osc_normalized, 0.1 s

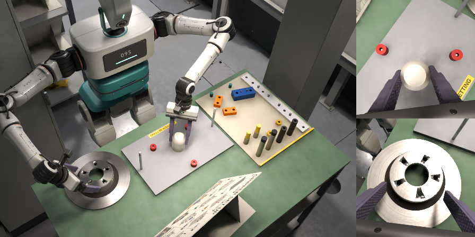R 443 -369 77, -13 48 -87, 97 26 0, 124. L 483 50 74, 25 -25 -94, -71 -71 0, 57. Base. Camera 1218 -507 1414, -49 37 -79, 56 83 3

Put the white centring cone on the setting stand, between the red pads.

[0.000, 0.000, 0.000, 0.000, 0.000, 0.000, -0.95, 0.000, 0.000, 0.000, 0.000, 0.000, 0.000, -0.13, 0.000, 0.000, 0.000]
